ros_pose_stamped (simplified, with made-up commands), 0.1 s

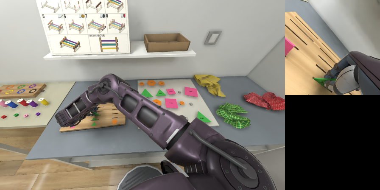R 552 79 47, 7 -19 -98, 88 -46 15, 0, tips 13 30 104, 20 42 105, 5 44 104, -8 35 50, -18 34 46. Base. Head -28 47. Camera 122 -38 562, 60 -32 -73, -47 -88 0
pose: {position: {x: 0.5517, y: 0.0792, z: 0.0468}, orientation: {x: 0.853, y: 0.513, z: -0.020, w: 0.098}}
gripper: {position: 0.0000}
thumb: {thumb_x: 0.0133, thumb_y: 0.0305, thumb_z: 0.1041}
index: {index_x: 0.0205, index_y: 0.0417, index_z: 0.1055}
middle: {middle_x: 0.0051, middle_y: 0.0444, middle_z: 0.1045}
ring: {ring_x: -0.0083, ring_y: 0.0350, ring_z: 0.0503}
little: {little_x: -0.0181, little_y: 0.0342, little_z: 0.0456}
base: {forward: 0.0000, left: 0.0000, turn_left: 0.000}
head: {pan: -0.489, tilt: 0.819}

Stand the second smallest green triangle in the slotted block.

pose: {position: {x: 0.5518, y: 0.0793, z: 0.0468}, orientation: {x: 0.853, y: 0.513, z: -0.020, w: 0.098}}
thumb: {thumb_x: 0.0133, thumb_y: 0.0315, thumb_z: 0.1041}
index: {index_x: 0.0205, index_y: 0.0407, index_z: 0.1055}
middle: {middle_x: 0.0050, middle_y: 0.0428, middle_z: 0.1037}
ring: {ring_x: -0.0085, ring_y: 0.0349, ring_z: 0.0494}
little: {little_x: -0.0174, little_y: 0.0342, little_z: 0.0449}
head: {pan: -0.491, tilt: 0.819}
